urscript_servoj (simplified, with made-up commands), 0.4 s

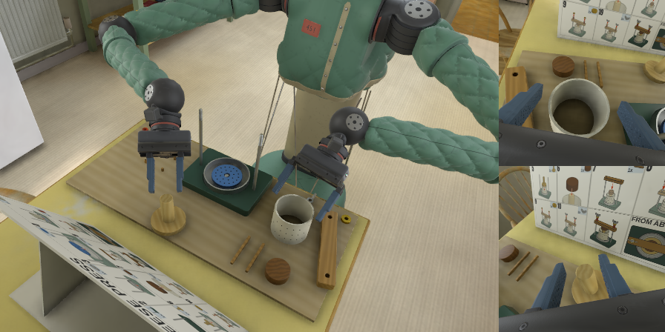R joints 71 42 -71 107 -132 46 35, 891 -47 123, 68 52 -51, 61 -79 0, 46. L joints 69 59 -74 130 -150 69 68, 749 206 103, 81 -13 -57, -16 -99 0, 105. Torso joints 550. Base. Camera 1281 327 704, -65 -31 -69, -50 86 9
right: servoj([1.2334, 0.7282, -1.2475, 1.8698, -2.3125, 0.8013, 0.6103])
right: rq_move(147)
left: servoj([1.1988, 1.0235, -1.2927, 2.2735, -2.6195, 1.2128, 1.1873])
left: rq_move(12)
set_torso([0.550])
set_base([0.000, 0.000, 0.0000])

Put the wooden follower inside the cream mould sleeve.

right: servoj([1.2327, 0.7283, -1.2475, 1.8701, -2.3135, 0.8009, 0.6107])
left: servoj([1.1480, 1.0108, -1.3103, 2.2439, -2.6872, 1.1774, 1.2022])
